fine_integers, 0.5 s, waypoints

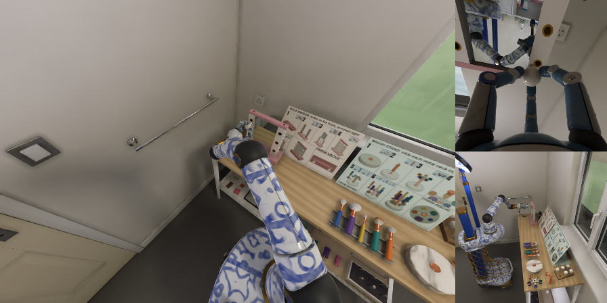R 672 328 231, 95 -32 -2, 31 90 30, 29, tips 0 -21 146, 20 12 146, -19 12 147. Base. Head 22 50. Camera 12 180 809, 60 24 -77, 38 -93 0
67171,32848,23135,4869,15182,-166,2871,0,-2142,14634,1956,1202,14621,-1944,1171,14652,0,0,0,3847,8709

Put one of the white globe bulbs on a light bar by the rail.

68168,34115,23135,4581,14975,-352,1405,0,-1083,14194,573,552,14020,-540,312,13996,2,5,2,3851,8707
